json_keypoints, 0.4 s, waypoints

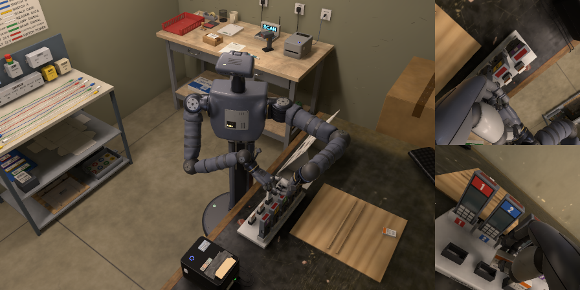R 336 198 961, 11 22 -97, 44 86 25, 7, tips 15 34 124, 24 56 125, 6 56 125, -10 43 56, -22 42 51. L 473 214 1156, -49 -81 -32, -18 -26 95, 29, tips 15 -16 124, 15 -77 126, 6 -44 74, -10 -40 66, -21 -40 59. Base. Camera 1592 205 2362, -74 -16 -66, -17 98 -4
{"right": {"points": [322.5, 171.4, 1077.1, 330.2, 186.1, 957.5, 342.1, 209.3, 964.1], "thumb": [15.1, 33.9, 124.0], "index": [23.8, 55.8, 125.0], "middle": [6.5, 55.8, 124.7], "ring": [-10.2, 42.9, 55.6], "little": [-22.0, 42.2, 50.7]}, "left": {"points": [531.3, 311.8, 1194.6, 468.4, 207.8, 1179.4, 477.2, 220.7, 1133.1], "thumb": [14.8, -16.5, 124.3], "index": [15.2, -77.2, 125.6], "middle": [6.0, -43.5, 74.2], "ring": [-10.2, -40.1, 66.0], "little": [-21.4, -39.6, 59.3]}, "base": [0.0, 0.0, 0.000]}

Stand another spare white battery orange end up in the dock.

{"right": {"points": [343.8, 169.5, 1073.4, 333.3, 188.5, 955.0, 342.9, 205.7, 958.6], "thumb": [17.7, 52.3, 117.4], "index": [22.0, 47.8, 121.7], "middle": [5.7, 47.5, 120.8], "ring": [-10.5, 42.4, 56.1], "little": [-21.6, 42.2, 50.7]}, "left": {"points": [531.3, 311.6, 1194.3, 468.4, 207.6, 1179.2, 477.2, 220.5, 1132.9], "thumb": [14.9, -17.2, 124.3], "index": [15.1, -77.0, 125.6], "middle": [6.0, -43.6, 74.4], "ring": [-10.2, -40.1, 65.8], "little": [-21.1, -39.6, 59.4]}}
